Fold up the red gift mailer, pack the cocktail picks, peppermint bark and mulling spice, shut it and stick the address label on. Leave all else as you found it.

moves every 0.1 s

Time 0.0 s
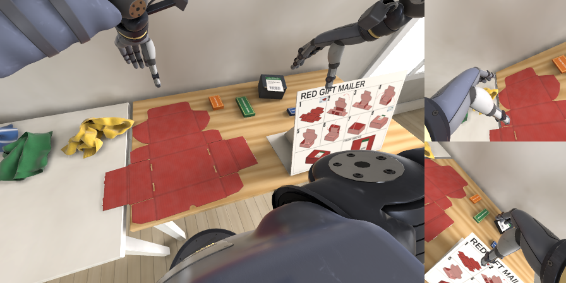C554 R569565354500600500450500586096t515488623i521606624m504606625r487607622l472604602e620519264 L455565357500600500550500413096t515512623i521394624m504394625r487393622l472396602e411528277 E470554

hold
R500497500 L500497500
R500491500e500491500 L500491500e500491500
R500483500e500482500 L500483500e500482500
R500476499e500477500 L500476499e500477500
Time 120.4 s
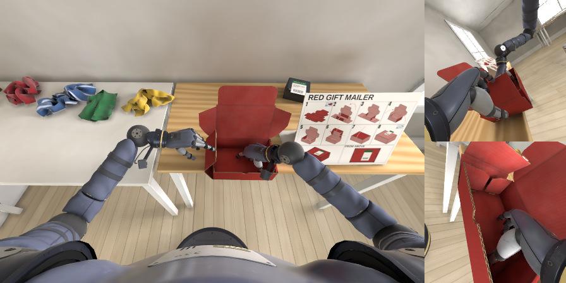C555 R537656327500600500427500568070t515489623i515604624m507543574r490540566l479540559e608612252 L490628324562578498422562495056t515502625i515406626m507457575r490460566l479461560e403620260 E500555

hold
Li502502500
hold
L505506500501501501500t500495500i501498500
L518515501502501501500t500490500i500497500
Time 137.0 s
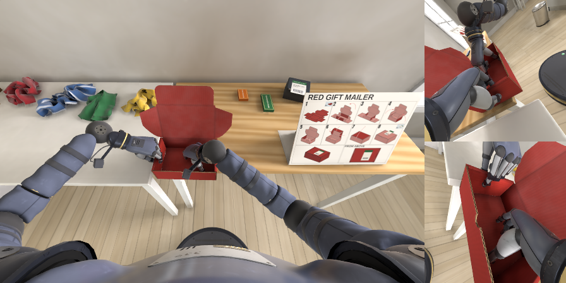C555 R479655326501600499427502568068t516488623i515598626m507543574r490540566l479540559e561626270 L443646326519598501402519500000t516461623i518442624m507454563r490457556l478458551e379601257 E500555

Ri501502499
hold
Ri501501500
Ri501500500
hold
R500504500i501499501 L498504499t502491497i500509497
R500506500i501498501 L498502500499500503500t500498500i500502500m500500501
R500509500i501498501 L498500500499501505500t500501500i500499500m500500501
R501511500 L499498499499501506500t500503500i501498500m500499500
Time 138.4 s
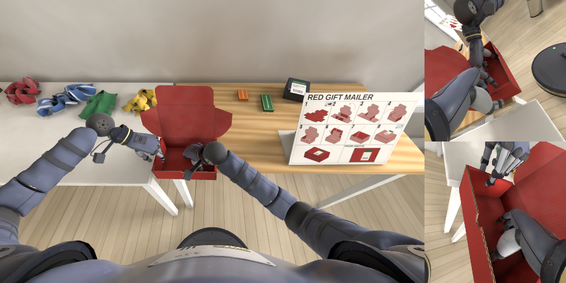C555 R478655327499600501427498568067t515488623i515596626m507543574r490540566l479540559e562627269 L443640325503600500400503499027t515480625i517421626m507455567r490457559l478458554e377597261 E500555

L505479499499494503500t500525500i499474498m499501505r500503504l501502504
L501479500499492500500t501522498m500501505r500502504l500500502
Rt499500500i502499501 L489481502500490496500t500514498i500492498r500501505l500500502
L473486505500489493500r500500502
R501513499i502498501 L456492508500490489500r500500502
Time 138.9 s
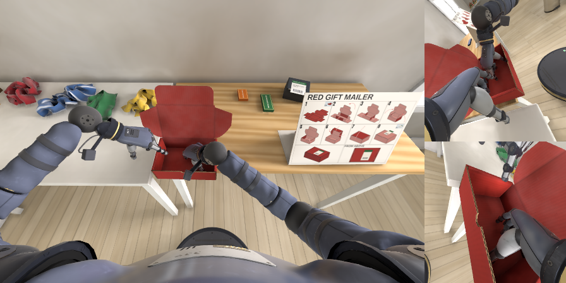C555 R478655327499600501427498568067t515488623i515596626m507543574r490540566l479540559e562627269 L439629324505600501401505484071t515512623i515394624m506456574r490460565l478460559e372591257 E500555

L446497511500491486500l501501501
L443501516499493484500
L448503523498495485500
L459506534495499486500
L472507542492503487500
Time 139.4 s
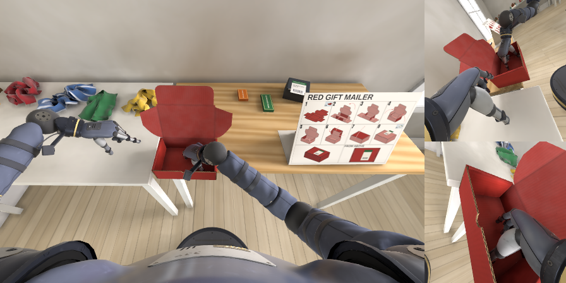C555 R479655327499600501427498569067t515488623i515596626m507543574r490540566l479540559e562627269 L414628334531595500409530473072t515512623i515395624m507456574r490460566l479461560e371590254 E500555

L486507547491504490500
L497505549491504494500
Ri503500501 L505504544493504497500
L511504535494503498500
Ri503500500 L519508520495502500500
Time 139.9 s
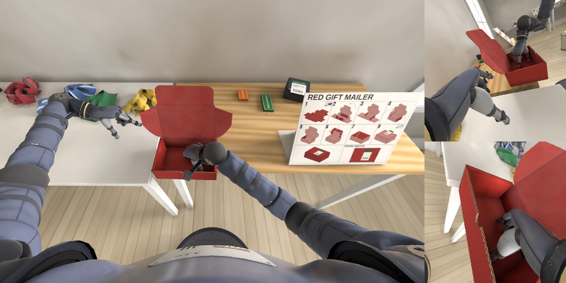C555 R478655327499600501427498568067t515488623i515595627m507543574r490540566l479540559e562627269 L412630355543589485412538473071t515512623i515395624m507456574r490460566l479461560e388591285 E500555

Ri503502499 L525510507496502500500
Ri502504499 L519507496498502500500
L509503490500502499500
L501500482502503498500e487506480
Rt500500499i502504499 L499499476503504498500e483505475
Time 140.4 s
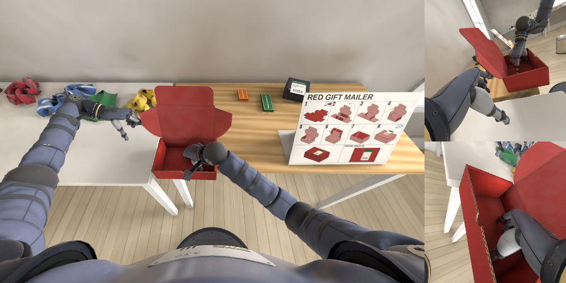C555 R478655327499600501427498568067t515488623i515596626m507543574r490540566l479540559e562627269 L420632351543588481411539477071t515512623i515395624m507456574r490460566l479461560e389595282 E500555

L501498475503505500500
L505498479504505501500
Rt501500501i503504499 L512496483506503503500
L518495486508500505500i503499500
Rt500500501 L525493488509495506500
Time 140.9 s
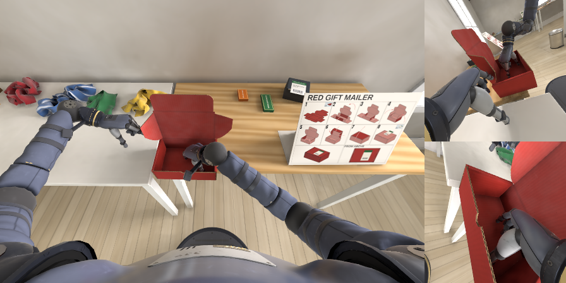C555 R479655327499600501427498568068t515488623i516597625m507543574r490540566l479540559e562627269 L425630340538592488408536485070t515512623i513397624m507456574r490460566l479461560e381597269 E500555

L529492491511491505500i503496499
Ri503503500 L527493494509487504500i503495499
Ri503502500 L523496497507483504500i503495498
L520499500504481503500i502495498
Ri503501500 L520500502502481503500
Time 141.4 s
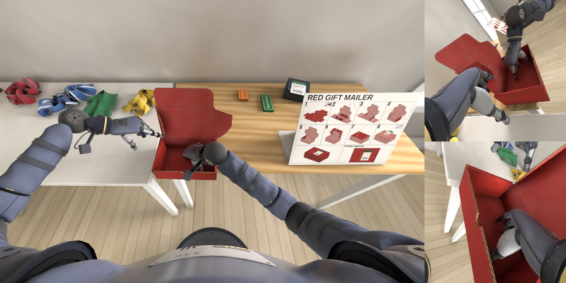C555 R479655327499600501427499569068t515488623i516597625m507543574r490540566l479540559e562627269 L438627338529595510411531466070t515512623i517398625m507456574r490460566l479461560e375596254 E500555

Ri503500501 L519500507500482504500i500493498
L519500511498482504500i500492497
Ri502499501 L517502512498482502500i499493497
L515504511499484501500
L509504508500489500500
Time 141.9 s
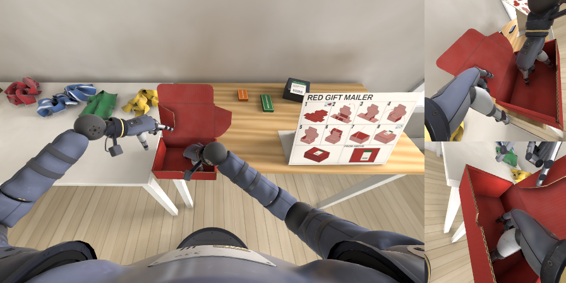C555 R479655327499600501427498568068t515487623i515596626m507543574r490540566l479540559e562627269 L447627341520597516425526439073t515512623i516392623m507456574r490460566l479461560e376598255 E500555

Ri502500500 L504503506500494500500i499498499e502502502
Ri503501500
Rt500501500 Li499500500
hold
Li499501501
Ri502501500 Li499502501
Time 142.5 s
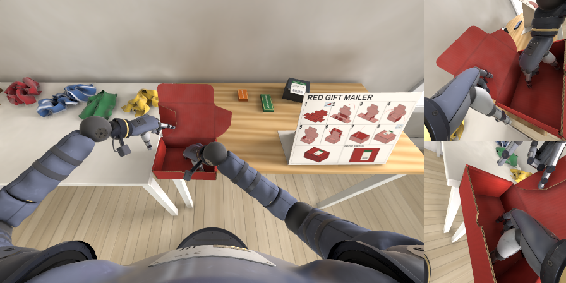C555 R479655327499600501427498568067t515488623i516597626m507543574r490540566l479540559e562627269 L448628342519597518428526435073t515512623i515391623m507456574r490460566l479461560e376598255 E500555

Rt500501500
Rt500502500i502502500 Li500502500
hold
Rt501502500 Li500501500
R501513500t501502500
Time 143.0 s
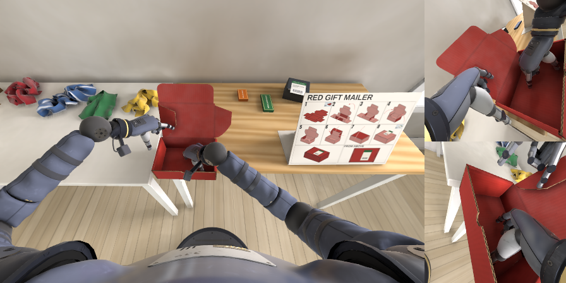C555 R479656327499600501427498568067t515489623i516599626m507543574r490540566l479540559e562627269 L448628342519597518428526435071t515512623i515395623m507456574r490460566l479461560e376598255 E500555

Rt501503501i502501500 Li499501500
Ri502499500 Li500502501
L498501500500501499500i500503501
L495501498500504499500i500504501
Rt500502500i501497501 L488500493500510499500i500504501
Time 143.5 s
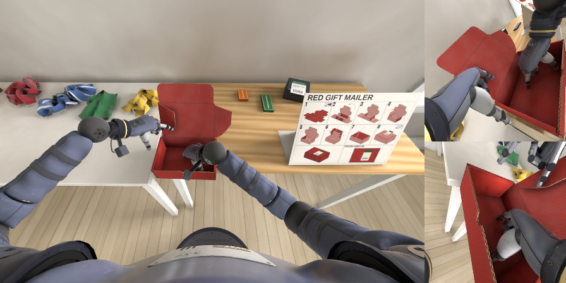C555 R478656327500600500427500568068t516490623i516603624m507543574r490540566l479540559e562627269 L448628342520596517427527437069t515512623i515399625m507456574r490460566l479461560e375597254 E500555

Ri501495501 L481500489501515498500i500503501
L476500490501518497500i500503501
Ri501493502 L474500494501518497500
Ri501492502 L473501499502516497500
Ri501491503 L473503503501514496500i500495499
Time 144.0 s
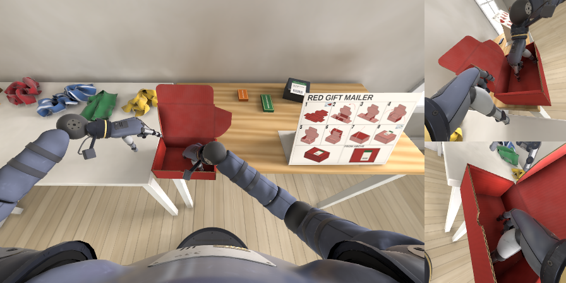C555 R479656327500600500427500568068t516490623i516602624m507543574r490540566l479540559e562627269 L436627337529595513413532462067t515512623i515403626m507456574r490460566l479461560e372592251 E500555

Ri501490503 L473503507500513497500i500493498
Ri501489503 L474503511500512499500i500493498
L477504516500511500500
Ri501490502 L481505518500510500500
L489504513500507501500
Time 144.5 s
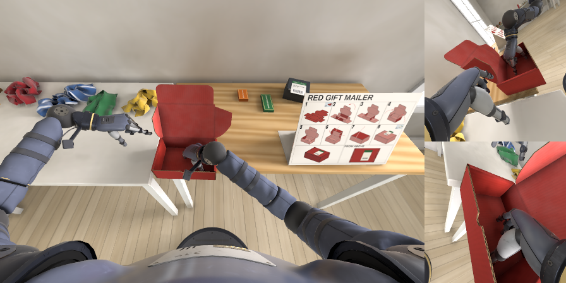C555 R478656327500600500427499568067t516490623i516601625m507543574r490540566l479540559e562627269 L424629342534594507408535481072t515512623i515394624m507456574r490460566l479461560e376595260 E500555

hold
hold
hold
hold
hold
L499501502
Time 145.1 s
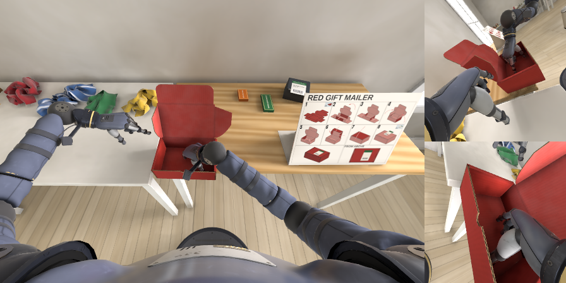C555 R478656327499600500427499568067t515490623i516601625m507543574r490540566l479540559e562627269 L423629343533594506407534483072t515512623i515394624m507456574r490460566l479461560e377595262 E500555

hold
Ri500490502
hold
hold
hold
hold
hold
L499502501
Ri501490502
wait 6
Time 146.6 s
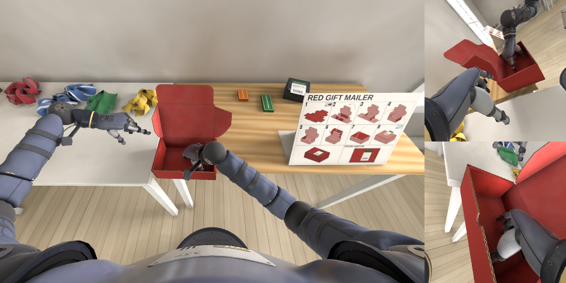C555 R478656327499600500427499568067t516490623i516601625m507543574r490540566l479540559e562627269 L422629343533594506407534483072t515512623i515394624m507456574r490460566l479461560e377595262 E500555

hold
hold
hold
hold
hold
hold
Ri502490502
hold
hold
hold
hold
hold
Ri501490502
hold
hold
hold
hold
hold
Ri500490502
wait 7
Rt501501500
hold
hold
hold
Rt502502500i501490502
hold
hold
hold
hold
Rt502501501
hold
hold
hold
hold
Rt502501500
Rt502502500
Rt502501500 L500500501
R504503498t503501500 L500500488499498501500
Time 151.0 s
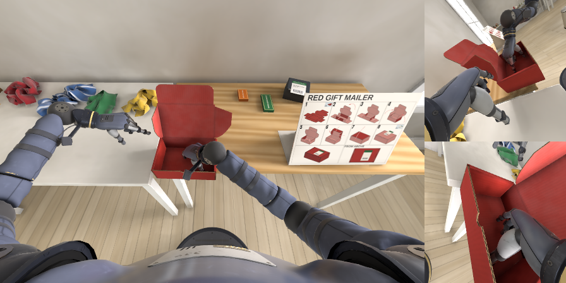C555 R478656327499600500427499568067t516490622i515601625m507543574r490540566l479540559e562627269 L422629343533594506407534483072t515512623i515394624m507456574r490460566l479461560e377595262 E500555

R504492498498500497500 L501500472498496503500
R504479499499500499500t500499501 L502498463498494505500
R503467499501499500500t497497501i500501501 L505496461499492506500e476471461
R506461498502495501500t497497500i500511498e510490519 L514495465498490506500e478465467
R510460496502491502500i499512497e521485523 L525496471497488507500e483465477
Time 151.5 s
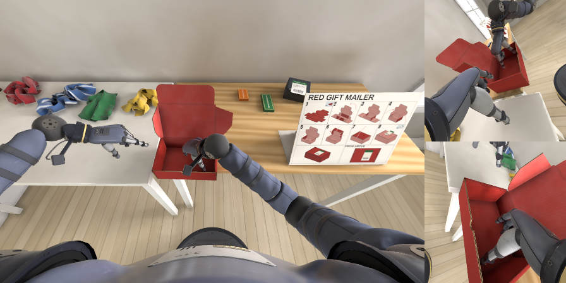C555 R480643326500600501425499566068t516488623i516598626m507543574r490540566l479540559e564624274 L425627326524597507408525471072t515512623i515394624m507456574r490460566l479461560e366583244 E500555

R519462496502489504500e528485516 L535496480497487508500e491477492
R527466494502488505500 L543498487496487508500
R539476494503492506500i500503499 L546500495496488507500
R550487496504497508500 L545503501496489506500
R556495497503500508500 L541505504497491506500
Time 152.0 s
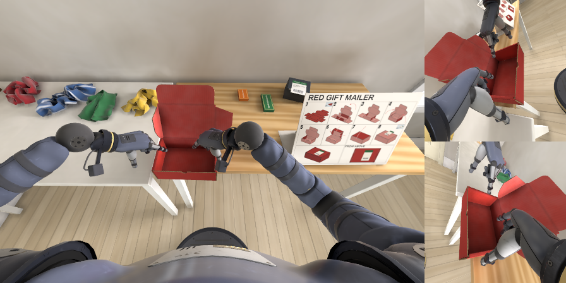C555 R497628323490599507416488553071t515488623i515605624m507543574r490540566l479540559e584619273 L446627319509600504414510450072t515512623i515394624m507456574r490460566l479461560e368585248 E500555

R559498498503501508500 L535506505497493506500
R559500498502501508500 L529508506497494505500
R558501498501501508500 L524511507497495504500
R551501506497500507500e535479471 L521523512498495503500
R542500517492498506500e518485492 L518537516498496503500
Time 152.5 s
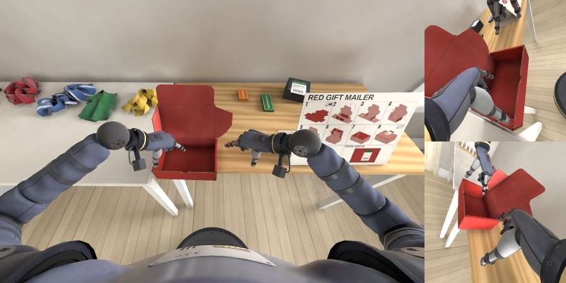C555 R526628323476597509420475554072t515488623i515605624m507543574r490540566l479540559e611609253 L460634323500600499420500440072t515512623i515394624m507456574r490460566l479461560e380601260 E500555

R530500533488497506500e502492518 L512544514498497502500
R521500546486497506500 L505542509499497501500
R509500550488497507500 L501537503500497501500
R500501549492497506500 L500530500501497500500
R490505535495498504500 L500523499
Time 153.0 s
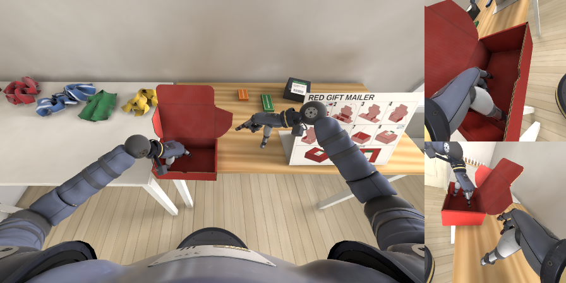C556 R535627344464593488419476554072t515488623i515605624m507543574r490540566l479540559e605607270 L464654327498600497423496436072t515512623i515394624m507456574r490460566l479461560e388609259 E500555

R482507519496499503500 L500517500
R480509505497499502500 L499513499
R481508499
R488505491500497501500 Lt501500500
R495500482502494501500
